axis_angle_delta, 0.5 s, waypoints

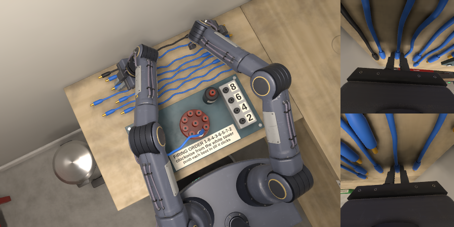R 645 -310 16, 0 -62 -78, 100 0 0, 14. L 653 172 16, 1 62 -79, -100 1 -1, 14. Base. Camera 296 116 1138, 14 -7 -99, -44 -90 0

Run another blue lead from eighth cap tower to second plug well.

right position: -2.1 -0.5 4.7; rotation: 0.98 -0.01 -0.17 11.0; gripper: 0.0
left position: -1.3 -0.3 3.7; rotation: -0.98 0.04 -0.19 12.3; gripper: 0.0
base: 0.0 0.0 0.0
